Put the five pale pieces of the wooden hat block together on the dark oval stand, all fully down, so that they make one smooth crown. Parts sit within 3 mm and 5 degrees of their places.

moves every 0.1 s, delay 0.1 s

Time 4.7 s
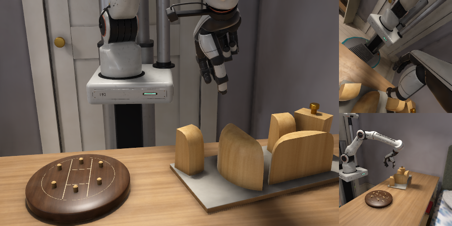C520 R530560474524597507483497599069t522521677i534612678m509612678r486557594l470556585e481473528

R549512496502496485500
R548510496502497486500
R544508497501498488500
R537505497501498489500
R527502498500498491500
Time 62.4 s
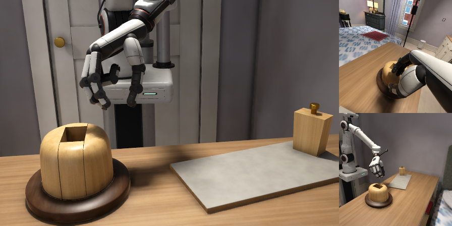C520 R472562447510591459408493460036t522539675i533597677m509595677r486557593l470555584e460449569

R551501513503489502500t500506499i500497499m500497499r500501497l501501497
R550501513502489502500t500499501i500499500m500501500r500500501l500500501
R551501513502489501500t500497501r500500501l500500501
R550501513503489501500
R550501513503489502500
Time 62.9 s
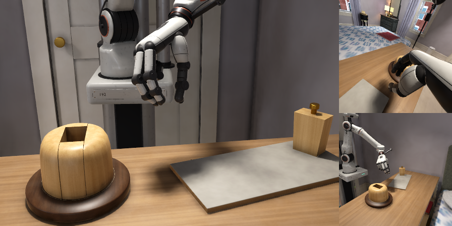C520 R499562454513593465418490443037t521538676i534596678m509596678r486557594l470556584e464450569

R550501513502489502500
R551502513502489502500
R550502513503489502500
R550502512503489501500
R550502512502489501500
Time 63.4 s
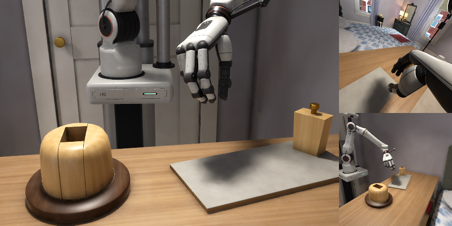C520 R527563461513595472431488428039t521536677i534596678m509596678r486557594l470556585e473452566

R550502513502489502500
R550502513502489502500
R550502513502490501500
R550502513502490501500
R551502513502489502500
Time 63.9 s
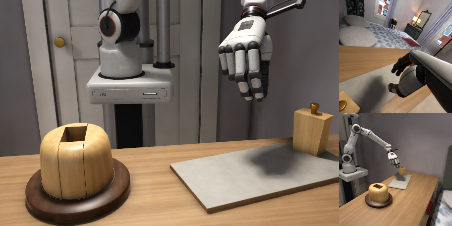C520 R555565468513596477446488417039t521536677i534596678m509596678r486557594l470556585e484456563

R551502512502489502500
R550501512502489501500
R547501512502490501500
R541500511502491501500
R532500508501493500500
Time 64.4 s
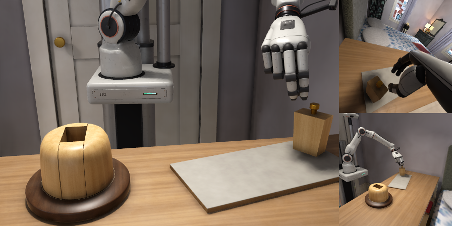C520 R582566475512598483463489408039t521536677i534596678m509596678r486557594l470556585e497463561

R522499505501495500500
R514499504
R505499501500498499500
hold
R498499500
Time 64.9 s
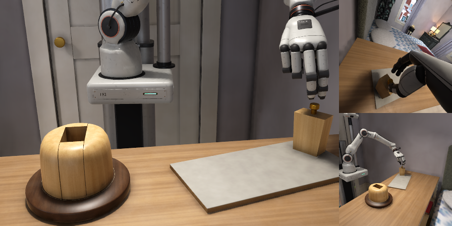C520 R591566477512598485470489405039t521536677i534596678m509596678r486557594l470556585e503466561

hold
R499501500
R499506500
R499511500
R499515500
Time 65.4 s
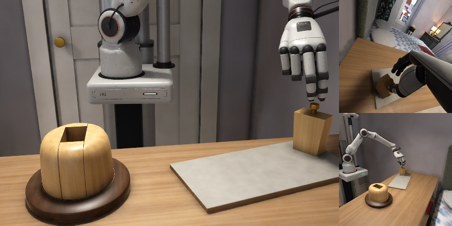C520 R591568477512598485470490405039t521536677i534596678m509596678r486557594l470556585e503466561

R499515500
R499510501
R499504501t500505500i500495500m500496500
R499502501t500511500i500490500m500490500
R499502500t500512500i500488500m500488500
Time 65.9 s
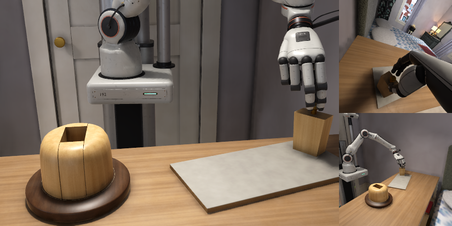C520 R591574477512598485470490405034t522539677i534594678m509594678r486557594l470556585e505468560

Rt500507500i500493500m500493500
Rt500506498i499497499m500498499r500500499l501500499
Rt501515495i498493497m499495497r500500496l501500496
Rt502525491i498488496m499490495
Rt503525491i498487495m499489495r500500496l501501496
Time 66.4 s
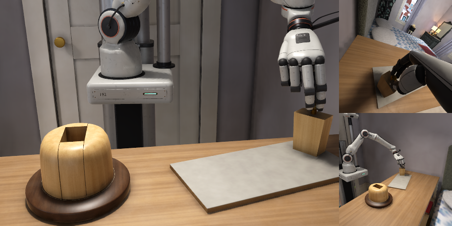C520 R591574477512598485470490405014t521550676i533586678m509585677r486557591l470556582e505468559

Ri498486496m500489496r500500496l501501496
Rr500500496
Rt503521493i498487496m500491497r500501496l500501497
Rt502516495i498491497m500494498r500501496l500501497
R499498500r499501496l500501497
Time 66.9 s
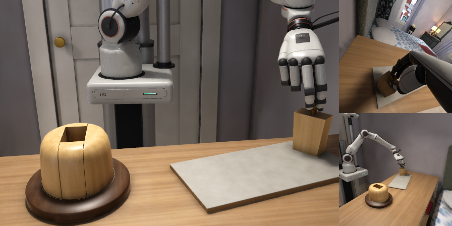C520 R591574477512598485470490405013t521550676i534584678m509584677r486558585l470557577e505468559

Rr499501496l500501497
Rl500501497
hold
R499498501r500502498l500501499
R499493501
R499487501
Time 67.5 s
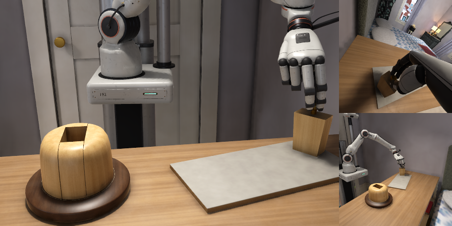C520 R591574477512598485470490405013t521550676i534585678m509584677r486559581l469559573e505468559

R499481501t503517494i498490496m499493496r499502499
R499479501
R499484500t503520493i498489496m499492496
Rt503523492i497487496m500491496
Rt503524491m500490496
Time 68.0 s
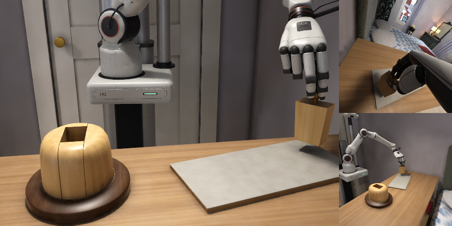C520 R591566477512598485470490405013t521550675i534585677m508583676r485561579l469560572e502466561

Rt503525491i497486495
R499498501
hold
hold
R499499501
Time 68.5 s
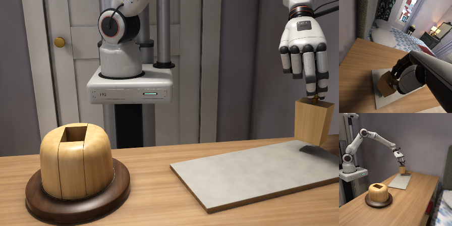C520 R591567477512598485470490405012t521550675i534585678m508583676r485561579l469560572e502466561

hold
hold
hold
R494494500500501500500
R488489498500502500500
R475484494500503500500
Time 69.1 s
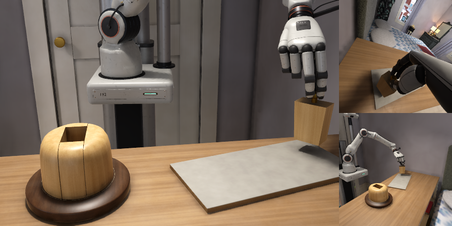C520 R589566477512598485469490405012t521550675i534585678m508583676r485561579l469560572e502466561

R463482490500505501500
R454481488499506501500
R450482487499507502500
R448484486500508502500
R448485486500508502500
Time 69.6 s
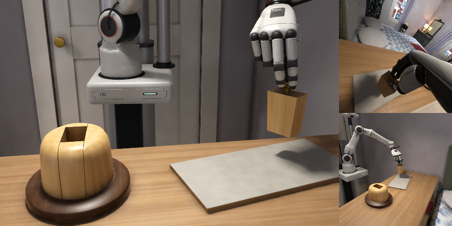C520 R568557471509598483460488409012t521550675i534585678m508583676r485561579l469560572e490459562

R448486486499507502500
R448486486499507502500
R448487486499508502500
R448487486499508503500
R448488486500507503500
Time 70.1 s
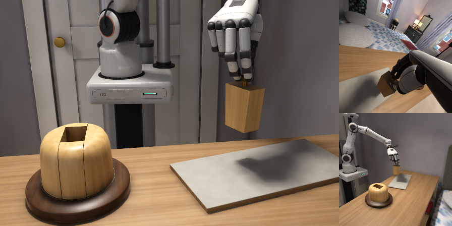C520 R540551463505598482448487415012t521550675i534585678m508583676r485561579l469560572e477453566

R447488486500507502500
R448488486499507502500
R449488486499508502500
R449489486499508502500
R448489486499507503500
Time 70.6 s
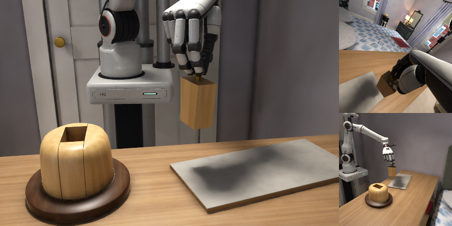C520 R512545455501598481438486423012t521550675i534585678m508583676r485561579l469560572e466450569

R446489485499507503500
R447490486499508502500
R447491486499508502500
R448491486498507502500
R448491485498507502500t503524491i497485494m500491496
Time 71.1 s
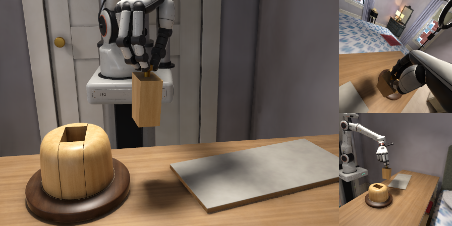C520 R483541447495598481429483432012t521550675i534585678m508583676r485561579l469560572e460449572

R448492485499508503500
R448493485499508503500
R450496486499507502500
R458499489499506502500
R469501492499505502500
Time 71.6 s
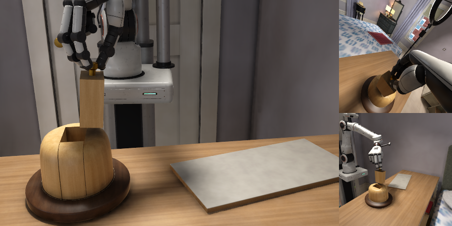C520 R455538440491598481421481441012t521550675i534584677m509583676r485561579l469560572e458449570

R483501495
R493502498
R498501500499501501500
hold
hold
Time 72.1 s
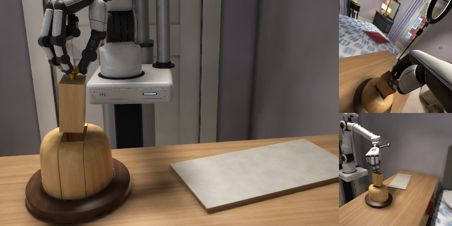C520 R449540437489597481419480445012t521550675i534584677m509583676r485561579l469560572e457450567

hold
R499503501501501501500
R499508501502501502500
R500509500
R501506501
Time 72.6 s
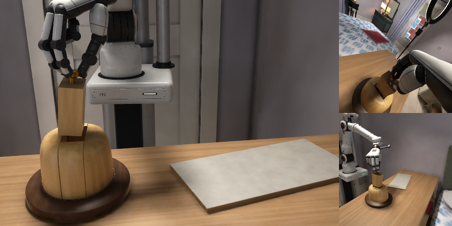C520 R448542437487598483419479445012t521550675i534584677m509583676r485561579l469560572e458450565

R502503502
R503501502500500499500
R498502501501500497500
R491503500501500494500
R487505499501500492500
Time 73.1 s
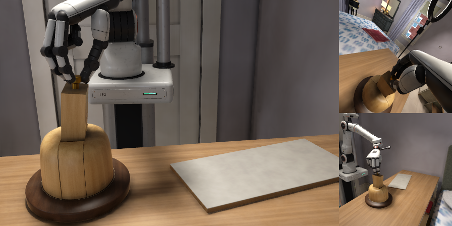C520 R449545437490598484419482445012t521550675i534584677m509583676r485561579l469560572e458450564

R487505499501500492500
R492502500500500495500
hold
hold
hold
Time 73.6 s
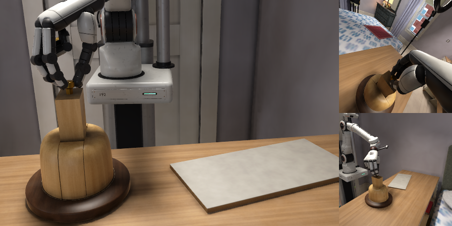C520 R445547437499599484417490445012t521550675i534584677m509583676r485561579l469560572e456450565

R500508501
R499519501501500500500
R499530501
R499533501
R499533501
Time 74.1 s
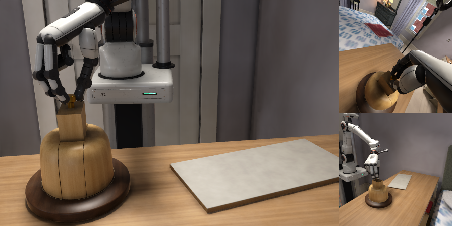C520 R445557437499599486417491445012t521550675i534584677m509583676r485561579l469560572e457451561

R499527501
R499519502
R499511501
R500506501
R499504501
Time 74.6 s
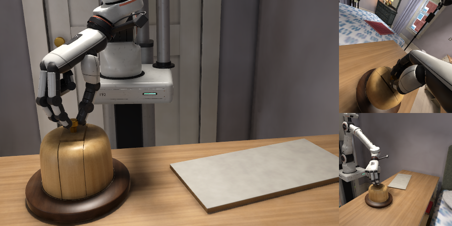C520 R445569437499599485417491445012t521550675i534584677m509583676r485561579l469560572e458453555

Rt504524492i497484495
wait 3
Rt503518494i498488496m500494498
R499498501t501506498i499496498m500498499
Rt500499500i500501500m500501500
Rt500499500i500501500m500501500
Rt500499500i500502500m500502500
Rt500499500i500502500m500503500
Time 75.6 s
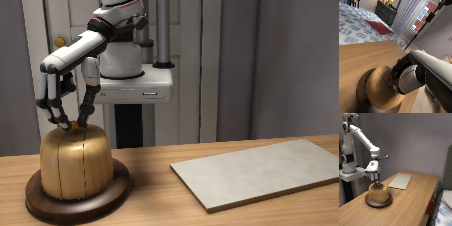C520 R445570437499599485417491445016t521547676i534586678m509584677r485561579l469560572e458453554

R500499501t500495500i499506500m500507500r500499502l500499502
R500496501m500505500r500498503l501498503
R500490501t500490500i500509500m500510501r501496505l500498503
R500483502t500487500i500512500m500513501r501496506l502496505
R500476503t500485500i500515500m500516501r500499508l502497505
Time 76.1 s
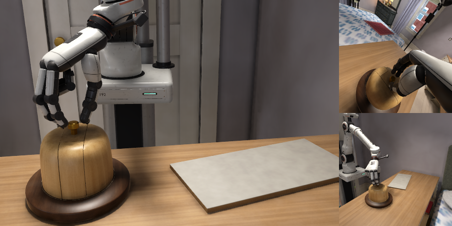C520 R445567437499599485417491445033t521539676i534594678m509594677r486558584l469558575e458453555

R500472507t500489500r500500507l501499508
R500471514i500505500m500505500l500501505
R500474524r500500503l500501504
R501478536r500500502
R501483541r500500502
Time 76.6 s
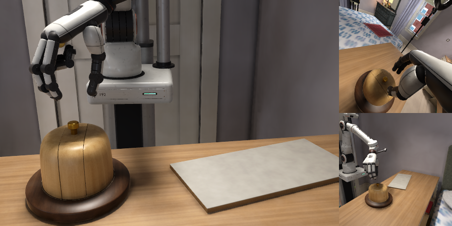C520 R446553444499599485417490445060t521526676i533607678m509607678r486557592l470556584e456450567

R501488538
R501494531
R500498523
R500499514
R500500506
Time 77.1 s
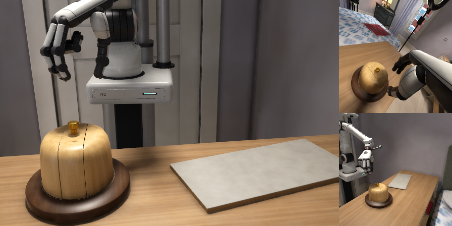C520 R446549461498599484417490445060t521526676i533607678m509607678r486557594l470556585e453448586

hold
hold
hold
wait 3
R500500500
hold
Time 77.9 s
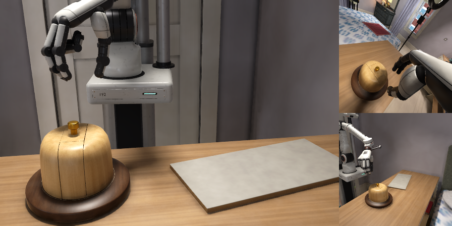C520 R446549462499599485417491445060t521526676i533607678m509607678r486557594l470556585e453448587

hold
hold
hold
hold
hold
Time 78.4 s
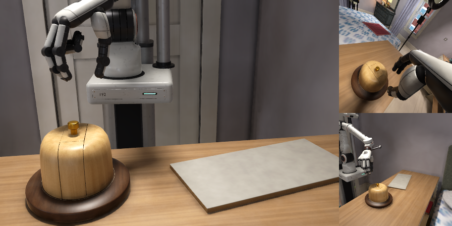C520 R447549462499599485417491445060t521526676i533607678m509607678r486557594l470556585e453448586

hold
hold
hold
hold
hold
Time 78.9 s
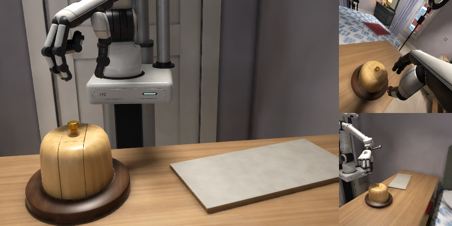C520 R447549462499599485417491445060t521526676i533607678m509607678r486557594l470556585e453448586

done
